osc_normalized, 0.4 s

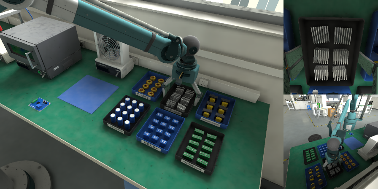R 1153 -93 17, 1 0 -100, 71 -71 0, 149. Camera 761 -763 721, 19 72 -67, 97 -26 0

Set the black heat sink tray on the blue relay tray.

[-0.075, -0.077, 0.259, 0.000, 0.000, 0.000, -0.64]
